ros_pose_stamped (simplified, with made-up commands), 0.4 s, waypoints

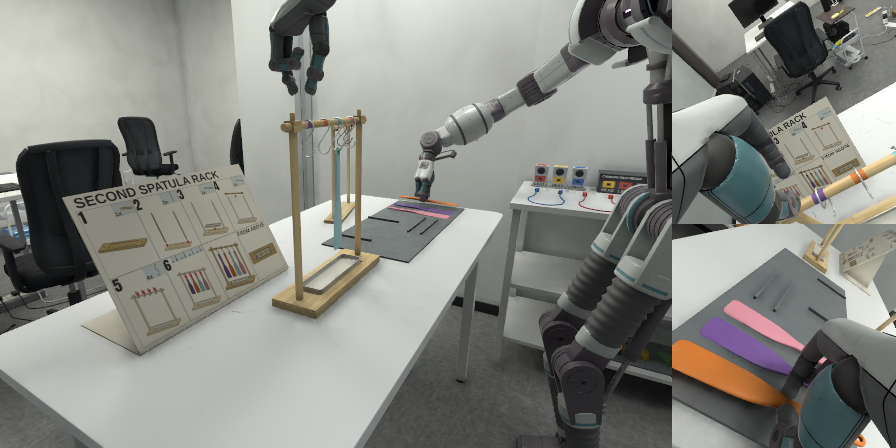R 507 -491 24, 0 3 -100, 26 97 3, 0, tips 24 43 133, 27 71 135, 9 55 79. L 695 375 450, 0 0 -100, -98 19 0, 7, tips 22 -38 153, 24 -77 155, 8 -54 93. Base. Camera 420 1089 420, 27 -91 -30, -96 -28 -1
right_pose: {position: {x: 0.5071, y: -0.4909, z: 0.0235}, orientation: {x: -0.130, y: -0.991, z: -0.015, w: 0.003}}
right_gripper: {position: 0.0000}
right_thumb: {thumb_x: 0.0241, thumb_y: 0.0434, thumb_z: 0.1329}
right_index: {index_x: 0.0270, index_y: 0.0713, index_z: 0.1350}
right_middle: {middle_x: 0.0086, middle_y: 0.0554, middle_z: 0.0787}
left_pose: {position: {x: 0.6947, y: 0.3749, z: 0.4496}, orientation: {x: -0.636, y: 0.772, z: 0.001, w: 0.001}}
left_gripper: {position: 0.0069}
left_thumb: {thumb_x: 0.0219, thumb_y: -0.0384, thumb_z: 0.1531}
left_index: {index_x: 0.0238, index_y: -0.0771, index_z: 0.1547}
left_middle: {middle_x: 0.0085, middle_y: -0.0544, middle_z: 0.0935}
base: {forward: 0.0000, left: 0.0000, turn_left: 0.000}

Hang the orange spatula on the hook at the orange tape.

right_pose: {position: {x: 0.5067, y: -0.4788, z: 0.0668}, orientation: {x: -0.130, y: -0.991, z: -0.015, w: -0.002}}
right_thumb: {thumb_x: 0.0252, thumb_y: 0.0498, thumb_z: 0.1304}
right_index: {index_x: 0.0283, index_y: 0.0643, index_z: 0.1315}
right_middle: {middle_x: 0.0086, middle_y: 0.0554, middle_z: 0.0786}
left_pose: {position: {x: 0.6948, y: 0.3748, z: 0.4495}, orientation: {x: -0.636, y: 0.772, z: 0.001, w: 0.001}}
left_gripper: {position: 0.0062}
left_thumb: {thumb_x: 0.0218, thumb_y: -0.0386, thumb_z: 0.1528}
left_index: {index_x: 0.0237, index_y: -0.0773, index_z: 0.1547}
left_middle: {middle_x: 0.0084, middle_y: -0.0551, middle_z: 0.0929}
base: {forward: 0.0001, left: 0.0001, turn_left: 0.000}
